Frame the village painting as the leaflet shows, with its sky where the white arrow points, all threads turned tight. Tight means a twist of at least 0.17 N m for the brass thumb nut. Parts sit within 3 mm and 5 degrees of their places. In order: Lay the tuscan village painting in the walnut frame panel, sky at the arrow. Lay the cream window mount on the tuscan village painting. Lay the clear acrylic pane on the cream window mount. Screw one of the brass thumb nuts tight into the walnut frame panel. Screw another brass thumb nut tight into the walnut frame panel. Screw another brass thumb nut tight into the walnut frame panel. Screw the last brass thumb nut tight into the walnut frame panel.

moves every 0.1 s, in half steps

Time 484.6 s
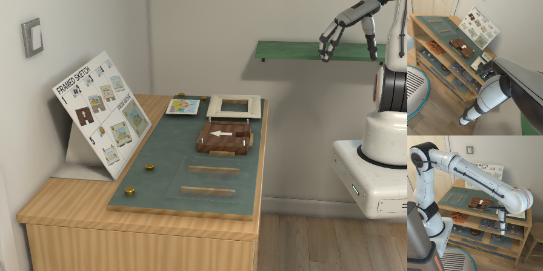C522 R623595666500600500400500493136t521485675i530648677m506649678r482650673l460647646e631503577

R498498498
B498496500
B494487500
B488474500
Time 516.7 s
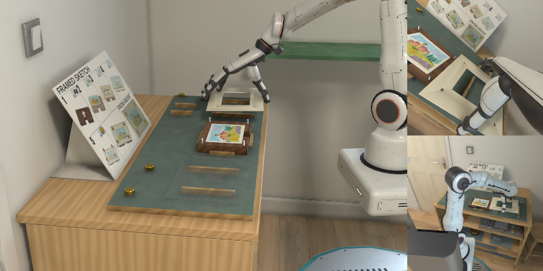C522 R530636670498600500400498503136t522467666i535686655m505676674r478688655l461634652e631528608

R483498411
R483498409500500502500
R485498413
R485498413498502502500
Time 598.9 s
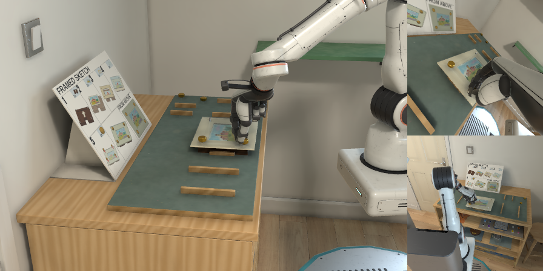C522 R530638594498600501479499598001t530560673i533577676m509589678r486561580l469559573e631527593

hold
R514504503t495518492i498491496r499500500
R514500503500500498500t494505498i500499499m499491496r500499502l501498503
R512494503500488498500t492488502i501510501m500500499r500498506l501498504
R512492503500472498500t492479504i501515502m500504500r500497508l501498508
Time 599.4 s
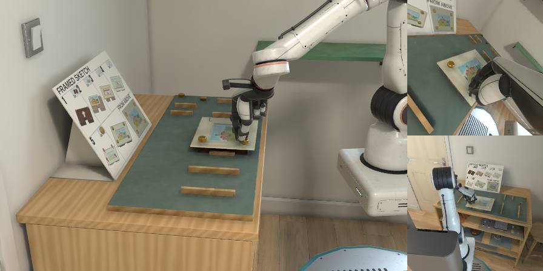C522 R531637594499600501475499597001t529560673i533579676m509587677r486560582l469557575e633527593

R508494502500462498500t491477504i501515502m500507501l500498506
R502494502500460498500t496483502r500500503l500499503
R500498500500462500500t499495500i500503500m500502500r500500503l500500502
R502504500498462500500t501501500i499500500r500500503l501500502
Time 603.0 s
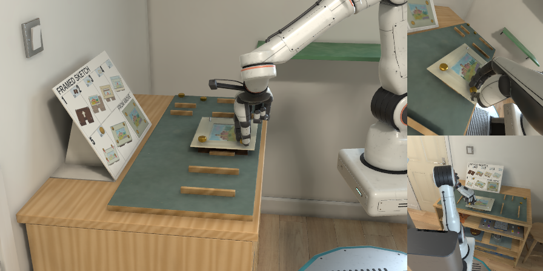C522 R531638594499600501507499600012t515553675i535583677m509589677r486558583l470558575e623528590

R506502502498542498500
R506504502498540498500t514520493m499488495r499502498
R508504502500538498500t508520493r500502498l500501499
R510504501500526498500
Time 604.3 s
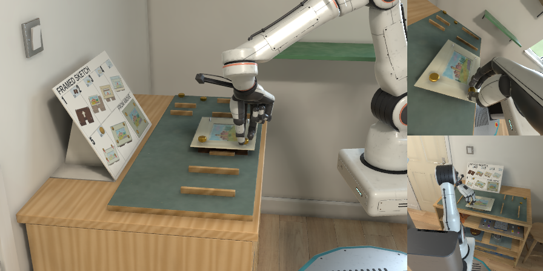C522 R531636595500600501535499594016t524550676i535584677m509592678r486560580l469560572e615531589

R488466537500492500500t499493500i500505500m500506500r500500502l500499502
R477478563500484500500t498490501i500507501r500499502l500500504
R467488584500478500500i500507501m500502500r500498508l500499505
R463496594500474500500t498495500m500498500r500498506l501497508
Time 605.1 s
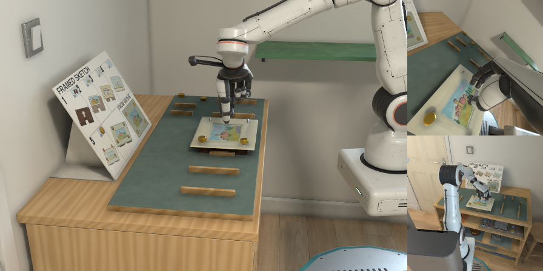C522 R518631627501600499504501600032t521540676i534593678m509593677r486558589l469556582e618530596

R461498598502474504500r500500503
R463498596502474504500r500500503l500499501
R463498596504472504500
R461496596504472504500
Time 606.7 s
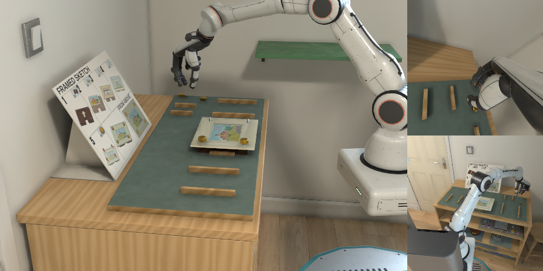C522 R485631709502600500430501572032t521540676i533593678m509593677r486558593l469555584e593550633

R468514580502480504500
R475528563502484504500
R484536537
R493536516
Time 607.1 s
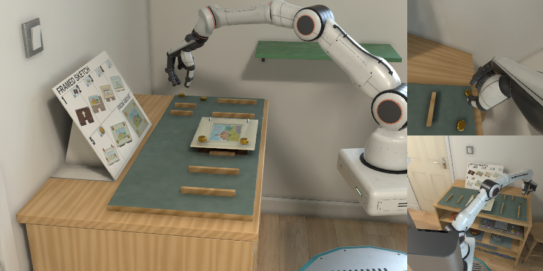C522 R478636726501600500420501560032t521540676i533593678m509593677r486558593l469555584e587564644

R498520504502500504500
hold
hold
hold
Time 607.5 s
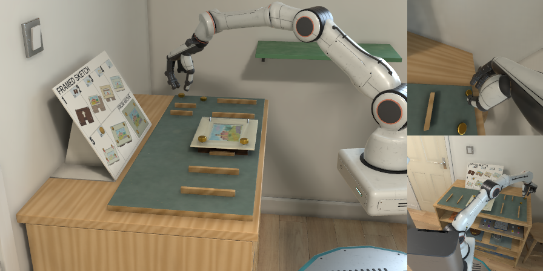C522 R478639727500600501420500560032t521540676i533593678m509593677r486558593l469555584e587565644

R502500498
hold
R504504498
R506512498498500502500
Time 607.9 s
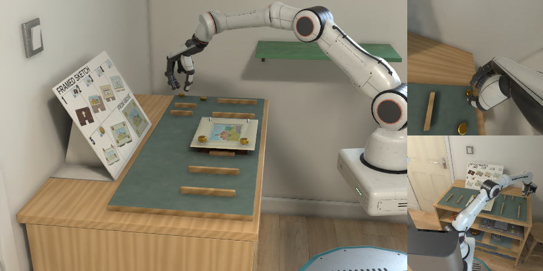C522 R478640727500600501420499560032t521540676i533593678m509593677r486558593l469555584e587565644

R506520498
R502520498
R500518496
R502518498
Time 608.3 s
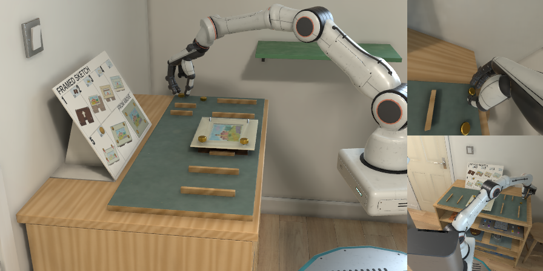C522 R478644727499600500420499560032t521540676i533593678m509593677r486558593l469555584e587565645

R502512498
R502504498
hold
hold
Rt500504500i500496500m500495500
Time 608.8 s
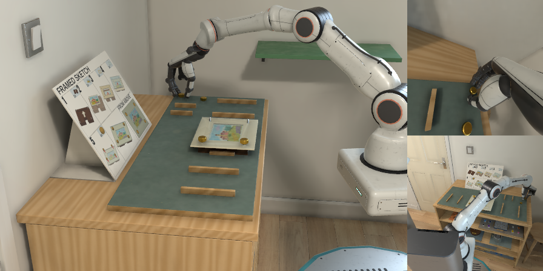C522 R478646727499600500420500560032t521540676i533593678m509593677r486558593l469555584e586565645

Rt500510500i500490500m500490500
Rt500511500i500490500m500490500
Rt501505499i500500499m500500499
Rt501510497i500498499m500498498r500500497l501501497
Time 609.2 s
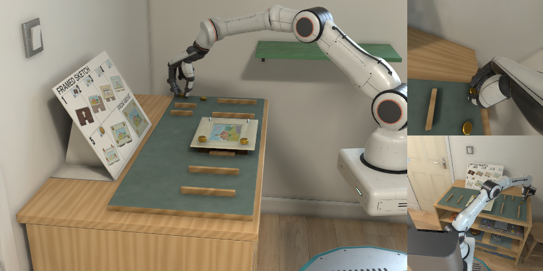C522 R479646727499600499420500560020t521545677i533586677m509586677r486558593l469555584e586565645

Rt502515495i499496498m500495497r500500496l501501496
Rt501515496r500500496
Ri499495499r500500496l501501496
Rr500500496
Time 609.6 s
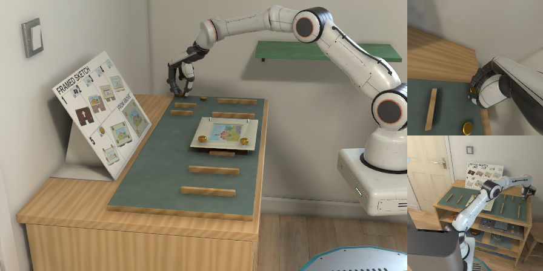C522 R478646727499600499420500560015t522548676i533585677m509585677r486558588l470557579e586565645

Rt501512497r500501496l501501497
Rm500494498r499501496l500501497
R502488498r499501496l500501497
R502472496
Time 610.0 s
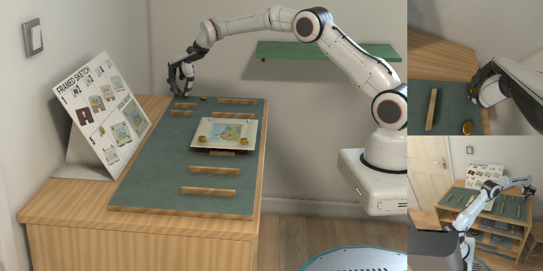C522 R478645727499600499420500560015t522548676i533585678m509586677r486558583l470558575e587565645

R502446492r500501497l500501497
R505422486500498500500
R512426469500488500500
R521456441500474500500i499495498r499502498l500501499
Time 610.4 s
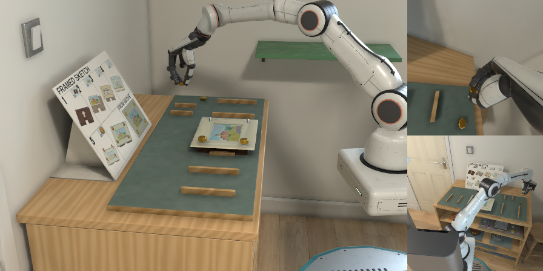C522 R480632722499600500417499555015t522548676i533585678m509586677r486559581l469559573e589560642

R528484423500466500500
R531492416498464500500
R530496418498462500500
R531500416498462498500
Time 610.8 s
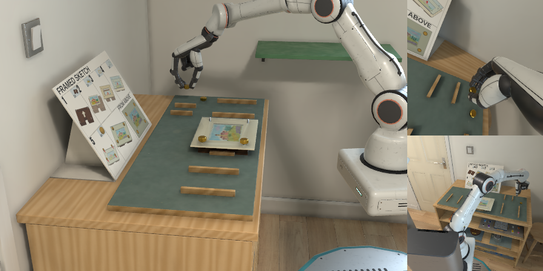C522 R485631706499600501406498534015t522548676i533585677m509586677r485561579l469560572e597548635

R530498418498462498500
R530498418496462500500
R531498416496462500500
R528498417498462500500
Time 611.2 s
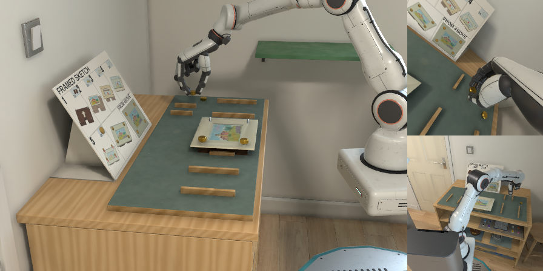C522 R492631686498600501400498502015t522548676i533585677m509586677r485561579l468560572e604542628

R529498415498462498500
R528498417496462498500
R528498417496462498500
R531500416496462498500
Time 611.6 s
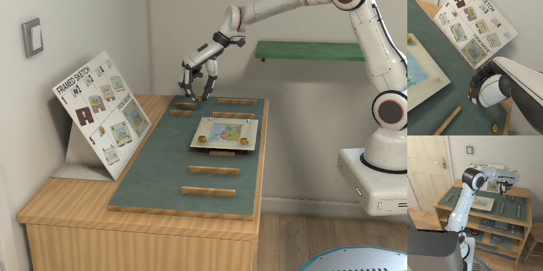C522 R498631669499600501403499474015t522548676i533585677m509586677r485561579l468560572e608537623

R529500415496464498500
R529500415498462498500
R528498421498464500500
R526498427496466500500
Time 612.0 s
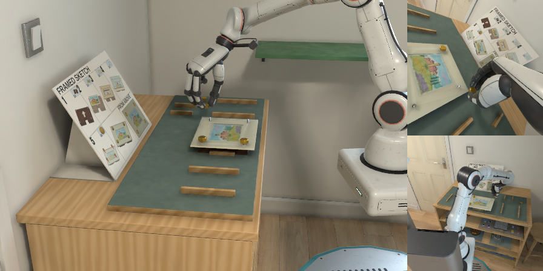C522 R503631653498600501412499452015t522548676i533585677m509586677r485561579l468560572e612534618

R521506439496474498500
R514516457498484498500
R509518476498492498500
R507510490
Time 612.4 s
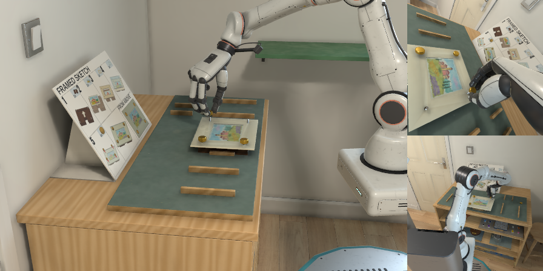C522 R506634643499600500420499440015t522548676i533585677m509586677r485561579l468560572e612534616

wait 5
R502498498
hold
hold
hold
R502500502
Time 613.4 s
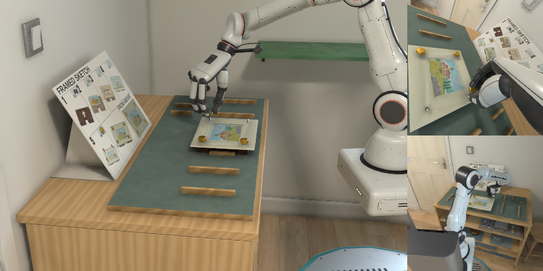C522 R506634643499600500420499440015t522548676i533585677m509586677r485561579l468560572e612534616

R504504504
R504508502t500511497m499493497
R502508500
R502506500
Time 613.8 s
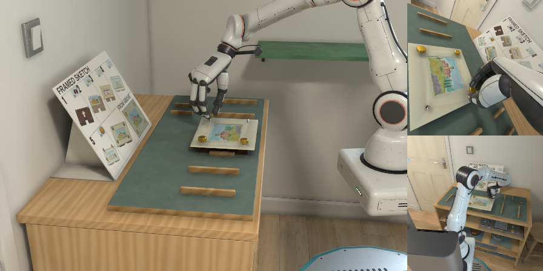C522 R506636643499600500420499440015t521548676i533585677m508585677r485561579l468560572e612534616

R502504500
hold
hold
hold
R500502500
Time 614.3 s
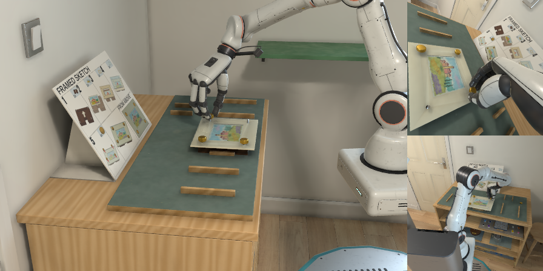C522 R506637644499600500420499440015t521548676i533585677m508585677r485561579l468560572e611534617

R500506498500502500500
R502506498500516498500
R502500498500532500500
R502500498500538500500
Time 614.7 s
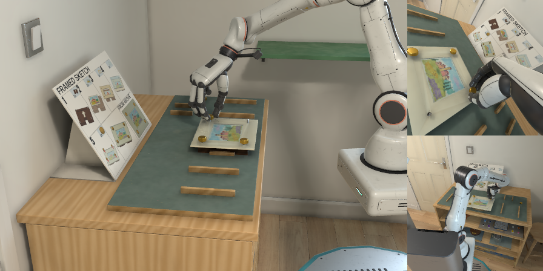C522 R506637643500600499411499454015t521548676i533584677m508585677r485561579l468560572e614533615

R502500498502534500500
R502500500502522502500
R502500500
hold
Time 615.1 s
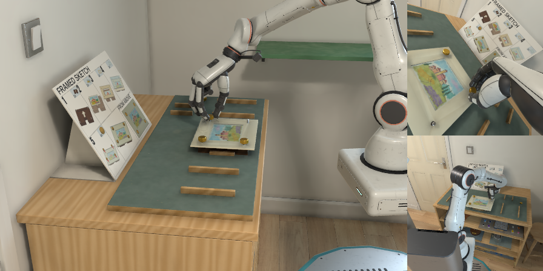C522 R506637643499600500406499466015t521548676i533584677m508585677r485561579l468560572e617531612

hold
R498500498t500506498i500498499m500497499
R494498496t499500500i500500501m500499500
R492498496t500499500i500501500m500501500
R490498495i500503500m500503500
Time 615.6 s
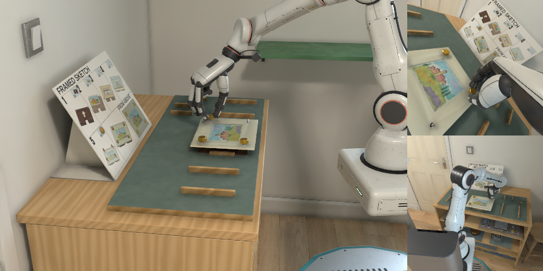C522 R506637643499600500406499466019t520544677i533584677m508584677r485561579l468560572e617531612

R488500497t500501499i500503499m500504500
R486500495t500501499i500504500m500504500
R487500477t500500499i500505501m500505501r500500504l501497503
R488500461i500505501r500498505l500498504
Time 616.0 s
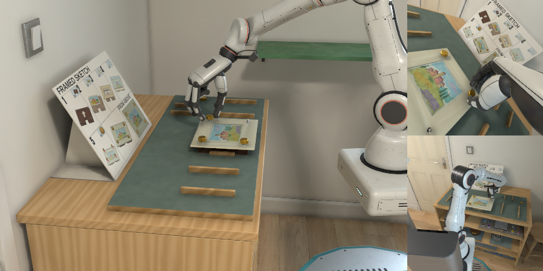C522 R503637641499600500406499466031t520537677i533589677m508589677r485560580l469559573e616532612

R480500463t502504499m501503501r500497510l501497508
R467498478t502507499i500502501l501499504
R462498504t500508498r500500505
R465496526t498508498i500501500m500501500r500500503l501500502
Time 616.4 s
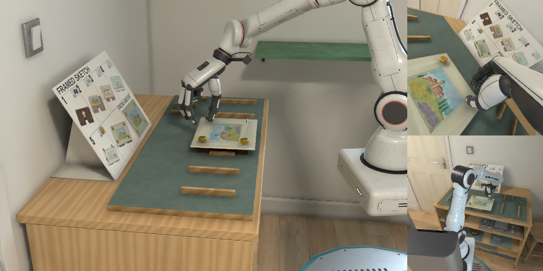C522 R498638636500600500406500466034t527537677i533593678m509592678r485558590l469557579e613533611

R480498545t494507498r500500503
R495496554t489504499l500500502
R520498539500498500500t491497501r500500502l500500502
R535500520t495494501l500500502
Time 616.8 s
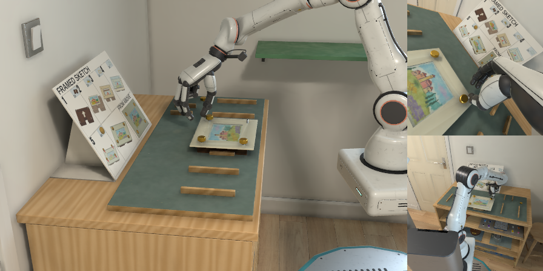C522 R497637645500600499406500466026t520545675i533593678m509593678r486558593l469556582e610534615

R538498494t501495501
R536498472t503495501l501499502
R520498455t505496501
R503498450t507499501
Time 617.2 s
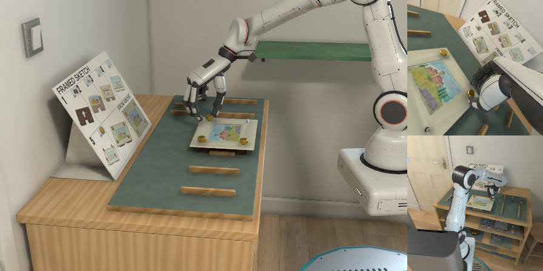C522 R503637642499600500406499466036t516535677i533593678m509593678r486558593l470555584e615532612

R482498459t507504500
R467498478t505507500
R462500504t502506500
R467498526t499505500
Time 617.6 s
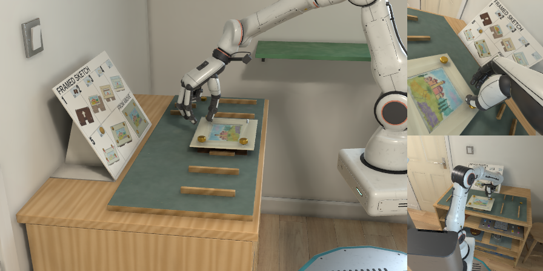C522 R497637637500600500406500466032t527540677i533593678m509593678r486558593l470555585e612533612

R484498543t496502500
R499498550t492500500
R520500537t492495500
R535500520t493491501
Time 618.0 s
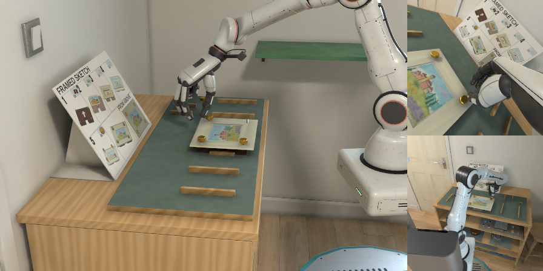C522 R496637645500600499406500466024t522548675i533593678m509593678r486558593l470555585e610535615

R542500496t496490501
R537500474t499491501
R520498455t502494501
R503498450t504498501
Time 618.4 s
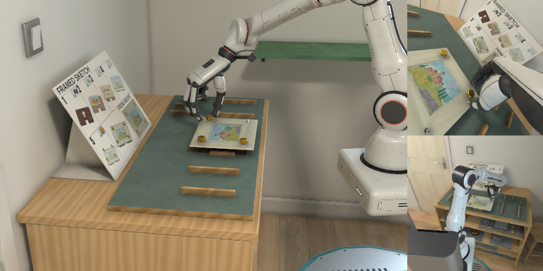C522 R503637643499600500406499466036t515536677i533593678m509593678r486558593l470555585e615532612

R484498461t506503500
R469500478t506507500
R462500504t503509499
R463498526t500510499
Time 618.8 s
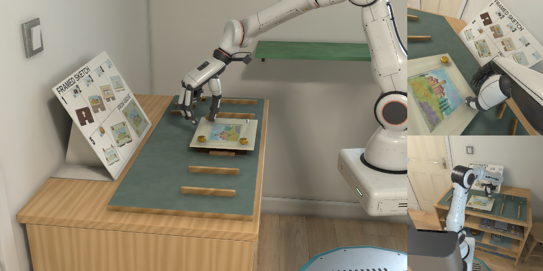C522 R499638636500600500406500466039t524533678i533593678m509593678r486558593l470555585e612533612

R480496543t496508498
R497496552t491505499
R520498543t489498500
R535502524t491493501
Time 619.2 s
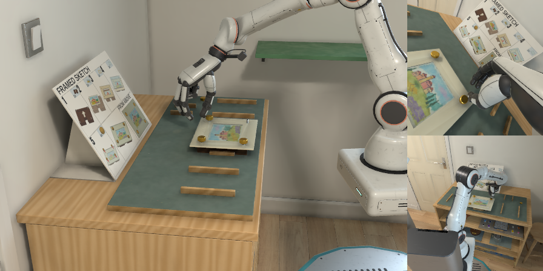C522 R496637645500600499406500466024t522548675i533593678m509593678r486558593l470555585e610535615

R540498494t495492501
R536498472t498493501
R520498457t502495501
R503498450t506497501
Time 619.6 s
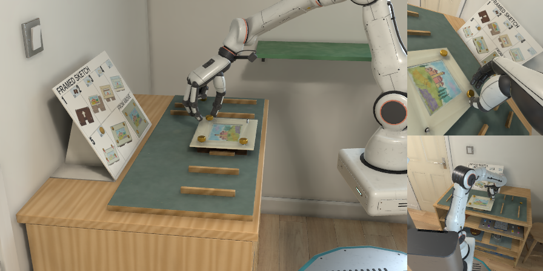C522 R503637643499600500406499466034t513538676i533593678m509593678r486558593l470555585e615532612

R482498459t508502501
R467500478t507507500
R462500506t504510499
R465498526t501510498
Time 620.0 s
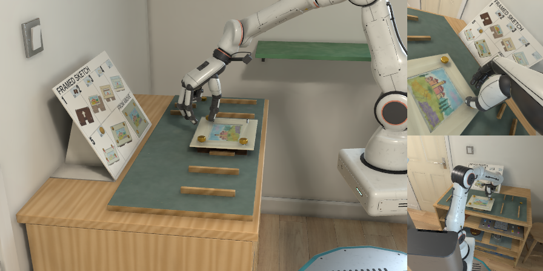C522 R498637637500600499406500466036t527535678i533593678m509593678r486558593l470555585e612533612

R480498543t496508498
R495498552t491504499
R518498541t491497501
R535500522t493493502
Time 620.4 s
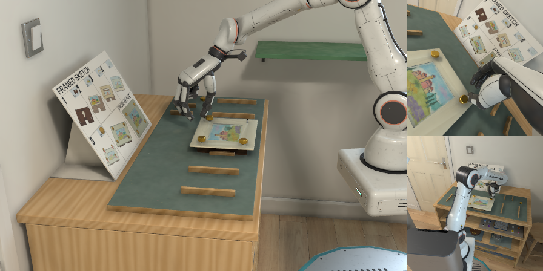C522 R495637644500600499406500466024t523548675i533593678m509593678r486558593l470555585e610535615

R540498494t497493501
R535498474t500494501
R520498457t503495501
R503500448t506498501
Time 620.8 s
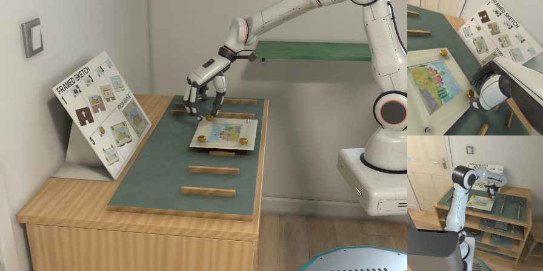C522 R503637643499600500406499466034t514538676i533593678m509593678r486558593l470555585e615532612

R480500459t508503500
R467498474t507507499
R475498489t503508499
Rt501506499
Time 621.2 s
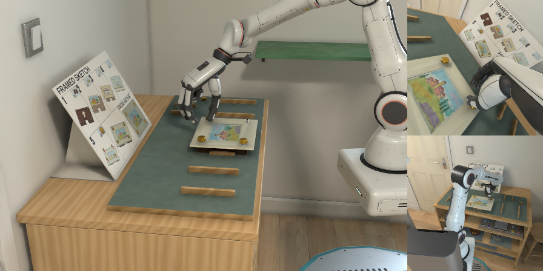C522 R499637636500600500406500466034t523537677i533593678m509593678r486558593l470555585e613532611

R500498500t499502500
Rt498500500
hold
hold
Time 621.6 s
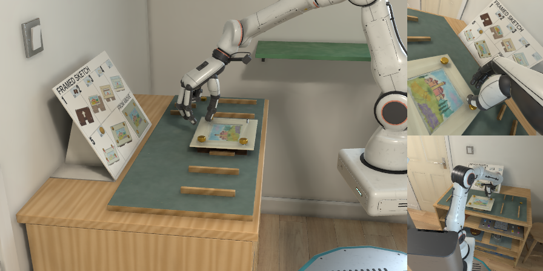C522 R498637635500600500406500466031t522541677i533593678m509593678r486558593l470555585e613532611

R487498515t499499500
R474498533
R479500547
R497500554t492498500
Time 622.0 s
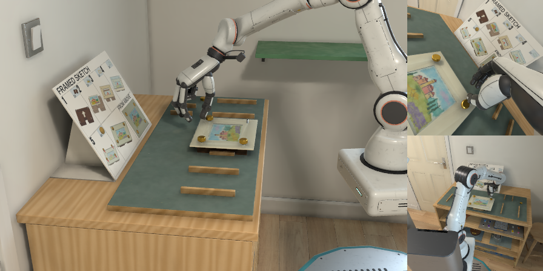C522 R494637642500600499406500466026t525546675i533593678m509593678r486558593l470555585e609534614

R522500539t494495501
R537498520t496493501
R542496492t500498500
R538498472t502500500
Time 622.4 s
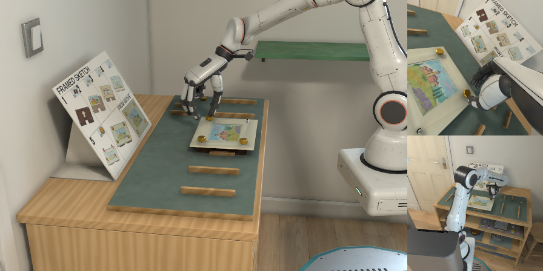C522 R502637645499600500406499466034t518538677i533593678m509593678r486558593l470555585e613533614

R520498457
R503500448t504503500
R480500457t505506499
R465500478t503508499
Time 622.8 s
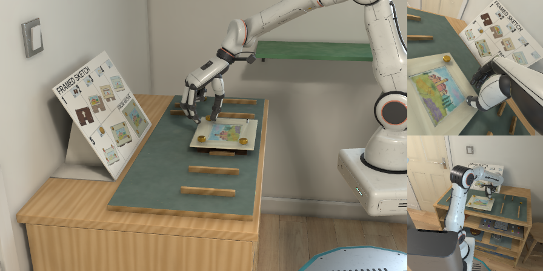C522 R500637636500600500406500466033t523538677i533593678m509593678r486558593l470555585e615532611

R462500508t501506499
R464498528
R482498545t496501500
R499498550
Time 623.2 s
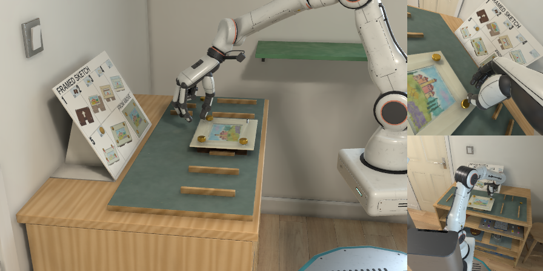C522 R494637642500600499406500466026t524546676i533593678m509593678r486558593l470555585e609535614

R522498539t496496501
R537498520t497495500
R542498492t499497500
R539500474
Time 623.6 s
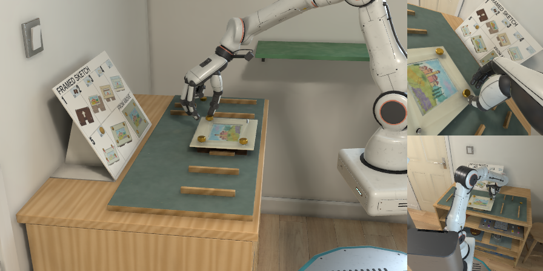C522 R501637646499600500406499466032t519540676i533593678m509593678r486558593l470555585e612533614

R533502478
R527504487t505501500
R514502497t503501500
Rt501501500
